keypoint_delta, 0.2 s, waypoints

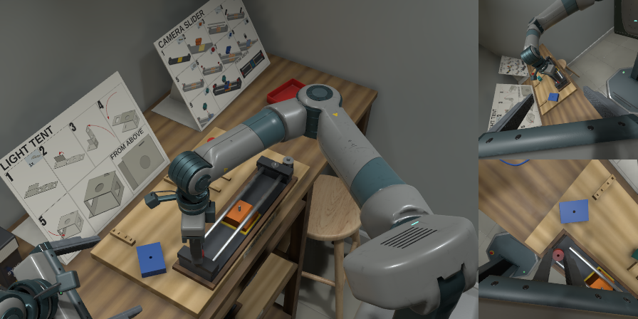R -91 1085 809, 0 100 0, -2 0 100, 27. L -211 830 568, 41 62 67, 55 41 -72, 128. Base. Camera 1983, 0 70 72, 100 0 0

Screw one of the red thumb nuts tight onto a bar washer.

R499502501488500530513500469 L500500500 B500500500
